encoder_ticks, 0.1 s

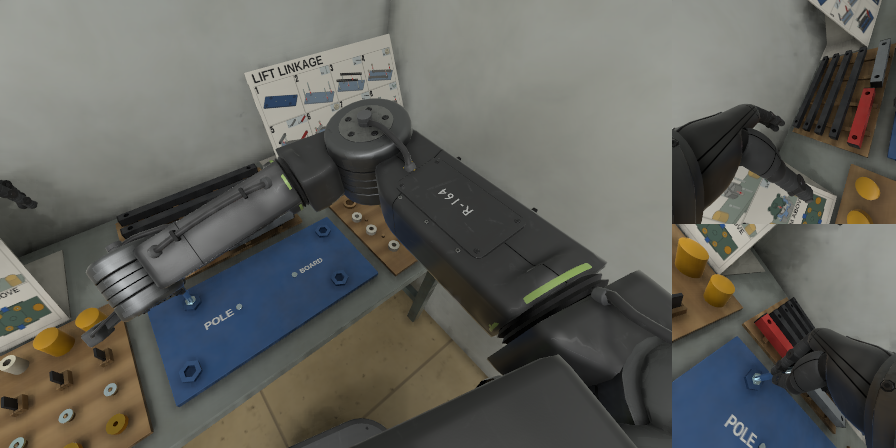R joints 91 -4 -104 98 50 -79 87, 447 146 82, 6 -12 -99, 93 36 1, 0, tips 13 33 104, 20 40 105, 4 48 105, -8 35 48, -18 35 44. L joints 129 71 -124 106 93 -54 15, 527 322 223, -1 0 -100, -94 33 0, 81, tips 13 11 103, 20 -89 104, 5 -89 105, -8 -34 55, -18 -33 50. Torso joints 653. Base. Head -20 50. Camera 126 -25 539, 60 -22 -77, -34 -94 0
3085,2006,860,3160,2613,1149,3035,0,13,33,104,20,40,105,4,48,105,-8,35,48,-18,35,44,3512,2859,639,3259,3107,1435,2223,81,13,11,103,20,-89,104,5,-89,105,-8,-34,55,-18,-33,50,653,0,0,2048,1818,2615

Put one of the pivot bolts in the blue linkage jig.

3078,2007,860,3159,2608,1148,3035,0,11,40,101,20,42,105,4,41,102,-8,35,48,-18,34,44,3514,2858,640,3259,3109,1433,2223,81,13,10,103,20,-89,104,6,-89,105,-8,-34,55,-18,-33,50,652,0,0,2048,1819,2615
